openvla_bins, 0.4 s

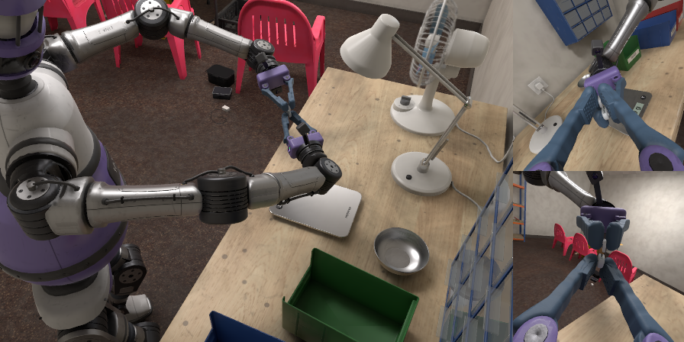R 89 -144 1172, -35 -75 56, 94 -26 24, 5. L 83 -177 1146, 34 77 -54, -93 36 -7, 2. Camera 1823, -1 -70 -71

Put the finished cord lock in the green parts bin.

128 128 128 128 128 128 0 128 127 127 129 129 127 1
